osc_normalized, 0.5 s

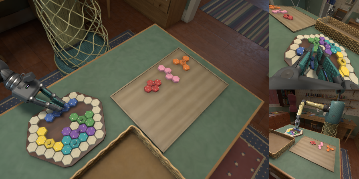R 746 -567 69, 79 35 -51, 40 -92 -1, 12. Camera 1124 -614 676, -31 43 -85, 74 67 7

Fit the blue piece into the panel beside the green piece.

[-0.008, -0.003, -0.059, 0.000, 0.000, 0.000, 0.95]
